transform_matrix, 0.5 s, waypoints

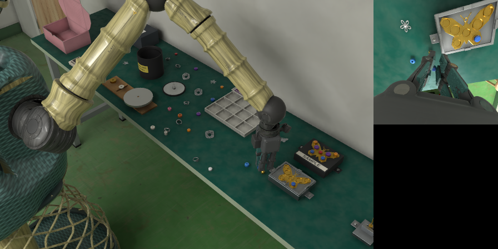R 521 -713 870, 0 1 -100, -61 -79 -1, 12. Camera -355 -1189 1923, 55 51 -66, 65 -76 -5
matrix: 0.793 -0.609 -0.003 0.521 -0.609 -0.793 0.009 -0.713 -0.008 -0.005 -1.000 0.870; gripper: 0.012

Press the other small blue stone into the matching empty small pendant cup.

matrix: 0.943 -0.331 0.004 0.548 -0.331 -0.943 0.008 -0.768 0.001 -0.009 -1.000 0.876; gripper: 0.000
